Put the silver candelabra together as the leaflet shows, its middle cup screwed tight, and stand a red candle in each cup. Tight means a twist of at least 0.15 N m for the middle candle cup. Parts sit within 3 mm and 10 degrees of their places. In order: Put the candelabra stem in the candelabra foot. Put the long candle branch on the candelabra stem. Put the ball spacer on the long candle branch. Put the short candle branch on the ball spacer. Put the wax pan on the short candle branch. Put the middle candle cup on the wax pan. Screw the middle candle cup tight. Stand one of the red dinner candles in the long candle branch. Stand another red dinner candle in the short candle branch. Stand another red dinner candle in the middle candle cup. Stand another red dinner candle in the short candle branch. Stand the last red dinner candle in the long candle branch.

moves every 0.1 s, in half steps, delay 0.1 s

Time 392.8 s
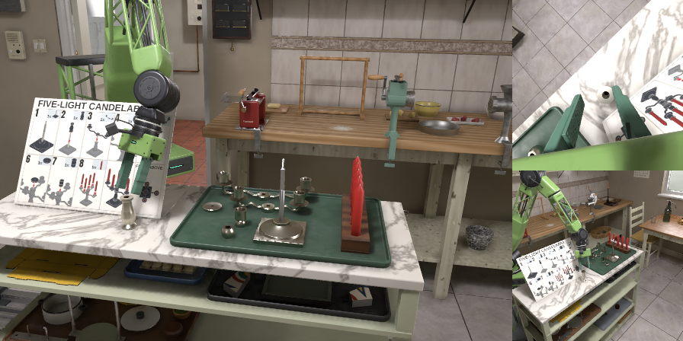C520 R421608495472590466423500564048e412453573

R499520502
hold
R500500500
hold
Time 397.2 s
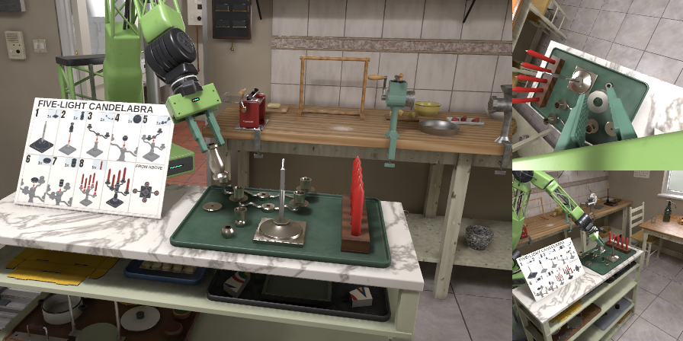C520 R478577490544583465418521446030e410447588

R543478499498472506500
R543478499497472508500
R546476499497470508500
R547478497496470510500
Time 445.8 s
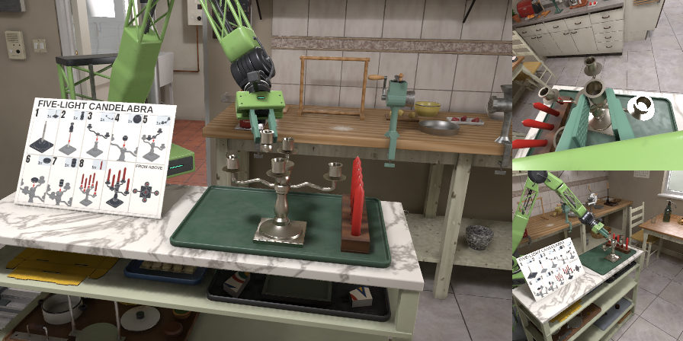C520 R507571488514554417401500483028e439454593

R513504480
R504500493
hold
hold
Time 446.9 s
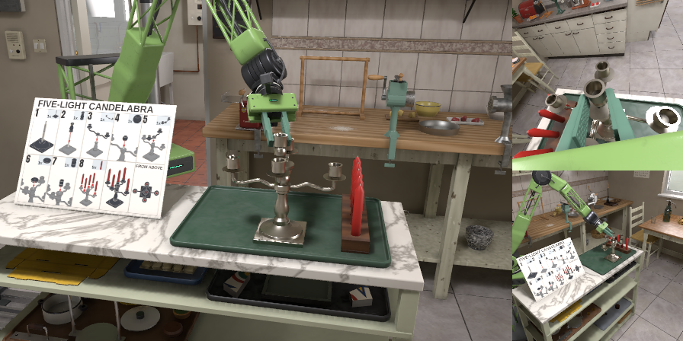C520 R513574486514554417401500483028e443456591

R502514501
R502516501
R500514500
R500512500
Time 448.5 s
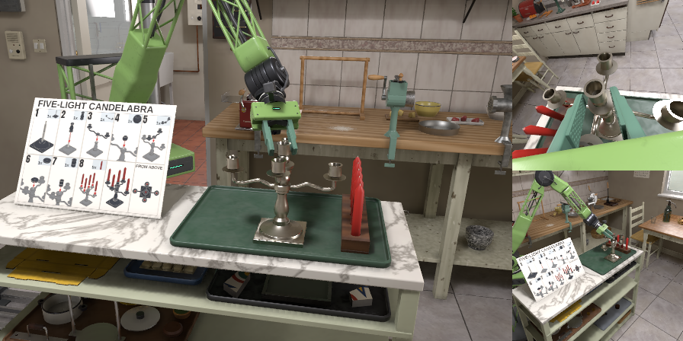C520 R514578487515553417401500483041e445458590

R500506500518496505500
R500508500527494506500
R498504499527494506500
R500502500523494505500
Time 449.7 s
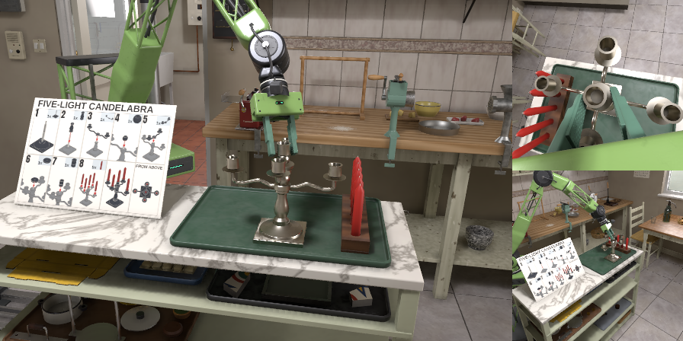C520 R514580487513585449403499474041e440457585

R499504502530494509500
R501506503532494509500
R501504503532494509500
R501502503531494511500
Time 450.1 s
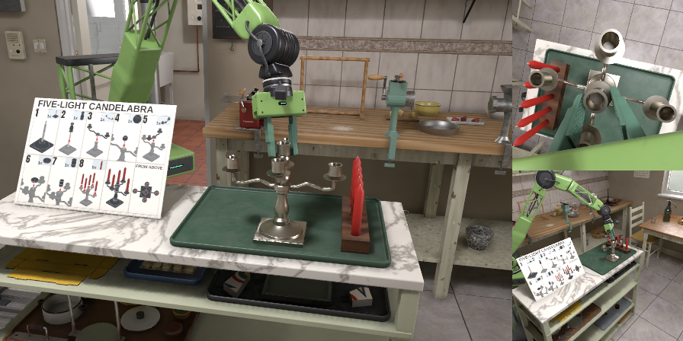C520 R514581487509595469405500470041e441460579

R501504503531492511500
R498504503531492511500
R498504503527494510500
R501502503516498505500
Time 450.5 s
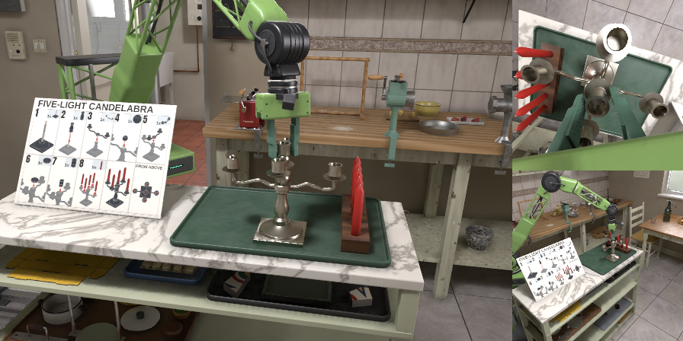C520 R513581488503600493407500464041e444466570

hold
hold
hold
R500502500500500500479
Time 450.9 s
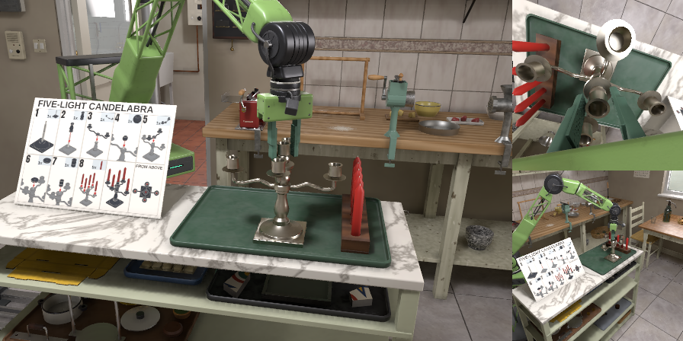C520 R513581488500600500407500464041e445468568

hold
hold
hold
hold
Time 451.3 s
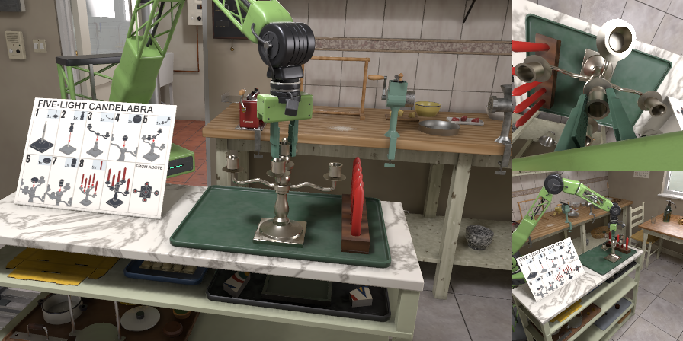C520 R513582488501600500407501464029e445468568

hold
R501500498500502500500
R501500498500516500500
R499500497500536500500
R499500497500556500500
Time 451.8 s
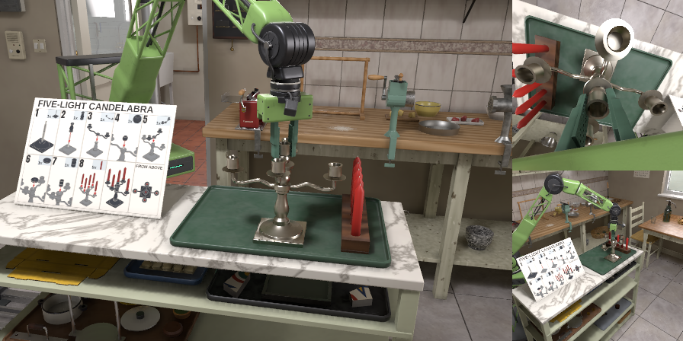C520 R513582488500600500404501472029e445468568

R501500498500572500500
R501500498502580501500
R501500498502580501500
R499500497500580500500
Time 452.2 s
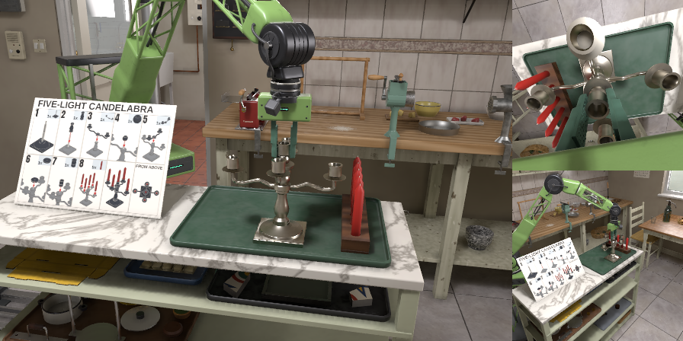C520 R513582488500600500402500519029e445469568

R499500497500580500500
R499500497502580501500
R501500498502580501500
R500500500500580500500
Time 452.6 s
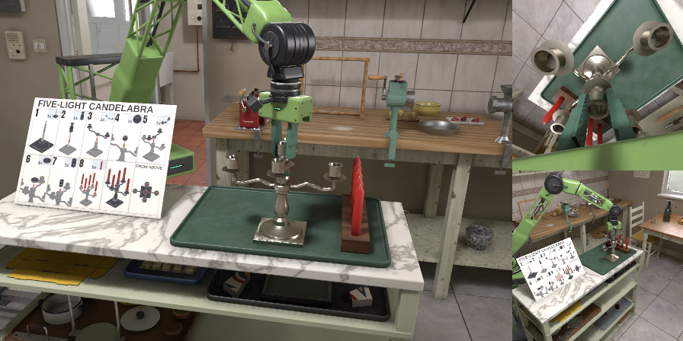C520 R513582488500600500430500572029e445469568

R500500500500582500500
R499500497502582501500
R499500497500580500500
R500500500500580500500
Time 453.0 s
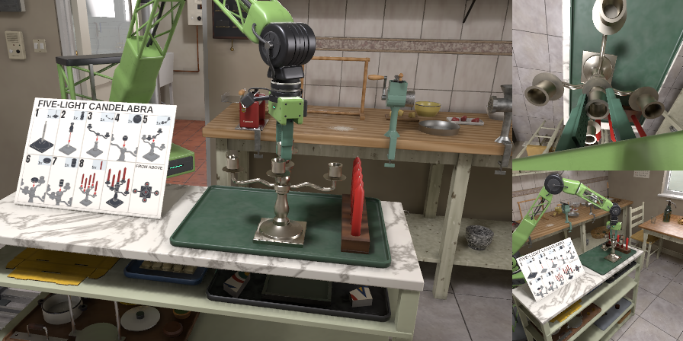C520 R513582488500600500485500599029e446469568

R500500500500580500500
R500500500501578498500
R498500499501578498500
R500500500500580500500
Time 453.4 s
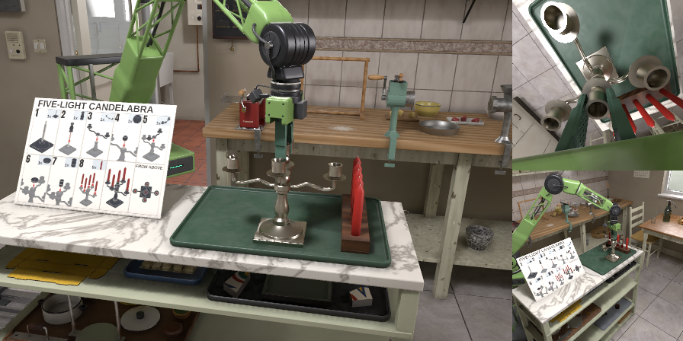C520 R513582488500600500552500586029e446469568

R500500500500580500500
R500500500501578498500
R500500500501578498500
R500500500500580500500
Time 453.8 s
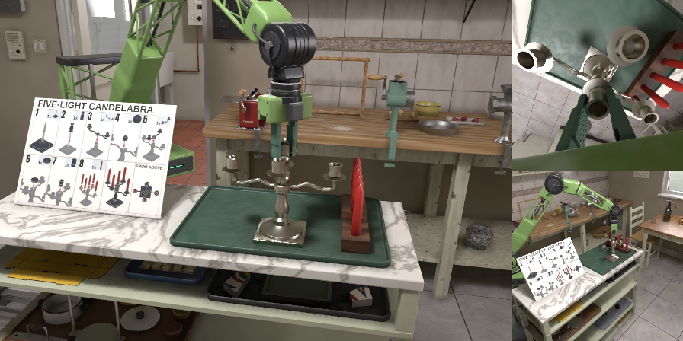C520 R513582488500600500588500547029e446469568

R500500500500580500500
R500500500501580498500
R500500500500578500500
R501500498500578500500
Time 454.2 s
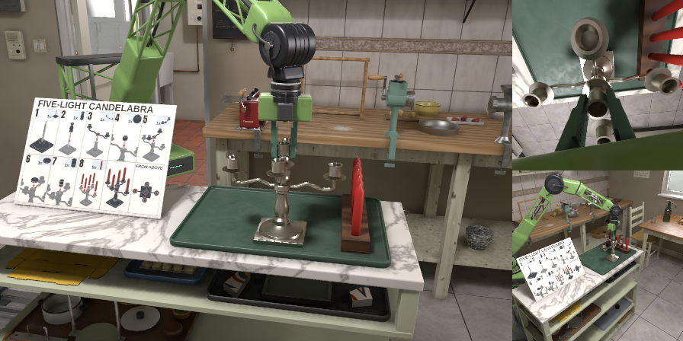C520 R513582488500600500599500487029e446469567

R501500498500580500500
R501500498500580500500
R501500498500578500500
R501500498500578500500
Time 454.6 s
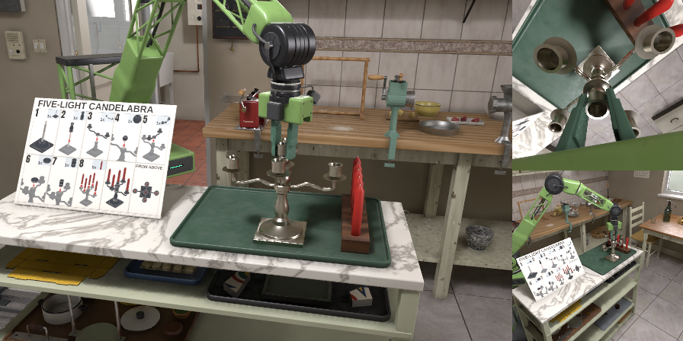C520 R513582488500600500568500427029e446469567

R501500498500580500500
R501500498500580500500
R501500498500578500500
R501500498500578500500
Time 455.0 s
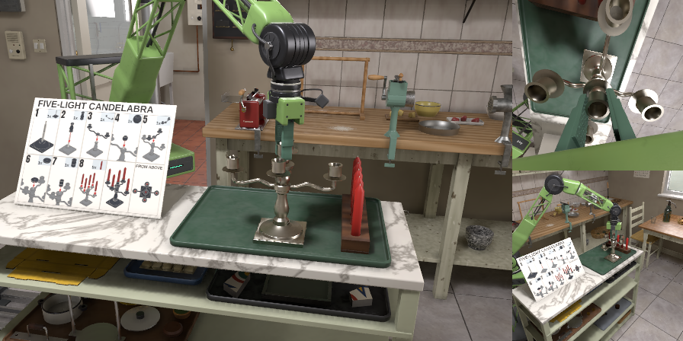C520 R513582488500600500521500402029e446469567

R501500498500580500500
R501500498500580500500
R501500498500572500500
R501500498500542500500
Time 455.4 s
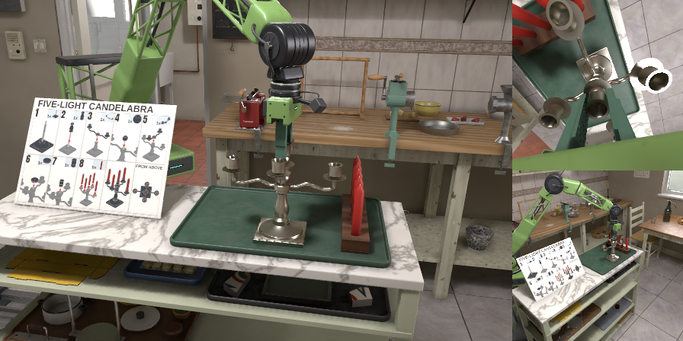C520 R513582488500600500460500408029e446469567

hold
hold
R500500500500500500500
hold
hold
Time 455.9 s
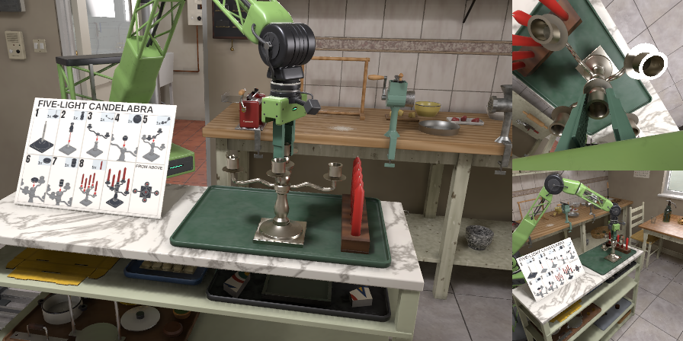C520 R513582488500600500444500417029e445469568

hold
hold
R500500500500500500510
hold
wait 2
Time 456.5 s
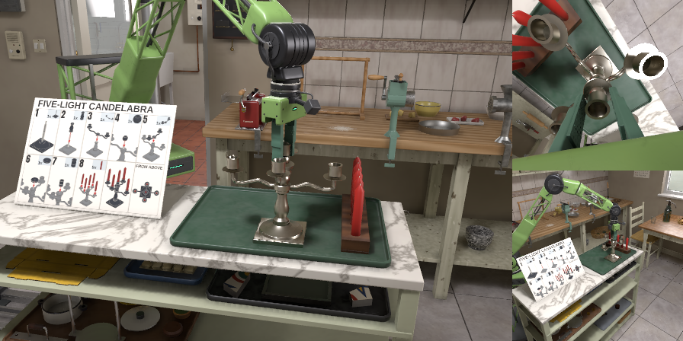C520 R513582488500600500443500417039e445469568

R500500500500484500500
R501500498500454500500
R501500498500432500500
R500500500500424500500
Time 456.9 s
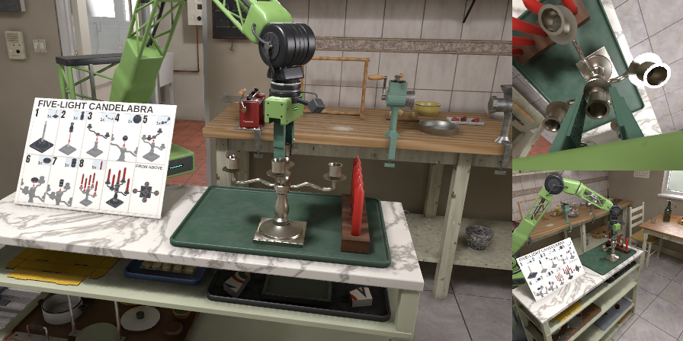C520 R513582488500600500464500407039e446469567

R500498500500422500500
R500500500500422500500
R500500500500422500500
R500500500500424500500
